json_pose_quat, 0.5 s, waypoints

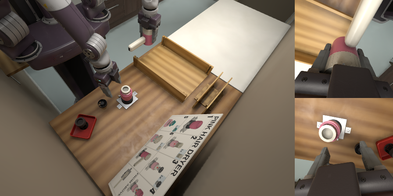R 410 -22 996, 13 6 -99, 34 -94 -1, 72. L 334 285 1054, 0 0 -100, -98 -19 0, 58. Base. Camera 752 -204 1551, -31 39 -87, 73 68 5
{"right": {"position": [0.410, -0.022, 0.996], "rotation": [0.017, -0.982, -0.173, -0.067], "gripper": 0.072}, "left": {"position": [0.334, 0.285, 1.054], "rotation": [0.000, 0.772, -0.635, -0.003], "gripper": 0.058}, "base": [0.000, 0.000, 0.000]}

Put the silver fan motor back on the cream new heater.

{"right": {"position": [0.380, -0.087, 0.943], "rotation": [0.002, -1.000, -0.027, -0.013]}, "left": {"position": [0.334, 0.284, 1.054], "rotation": [-0.001, 0.772, -0.635, -0.003], "gripper": 0.048}}
